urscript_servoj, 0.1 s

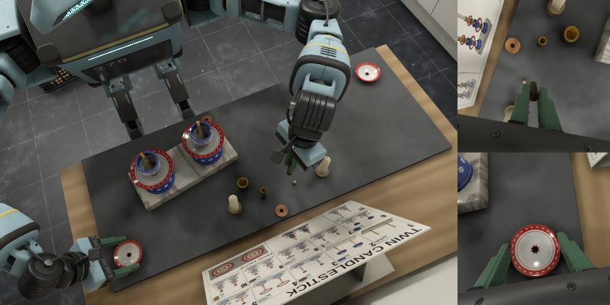R joints 124 36 -106 66 -41 68 -84, 617 -172 32, -11 63 -77, 98 18 0, 68. L joints 122 45 -77 82 -85 96 -42, 596 278 123, 4 -16 -99, -98 -18 -1, 13. Torso joints 341. Base. Camera 886 70 916, -43 9 -90, 37 92 -8
servoj([2.1633, 0.6210, -1.8557, 1.1442, -0.7179, 1.1918, -1.4706]) # right
rq_move(96) # right
servoj([2.1256, 0.7885, -1.3454, 1.4325, -1.4909, 1.6677, -0.7330]) # left
rq_move(225) # left
set_torso([0.341])
set_base([0.000, 0.000, 0.0000])

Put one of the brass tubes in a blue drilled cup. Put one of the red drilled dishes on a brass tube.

rq_move(120) # right
servoj([2.1704, 0.8080, -1.3125, 1.5818, -1.4393, 1.7228, -0.5878]) # left
rq_move(255) # left
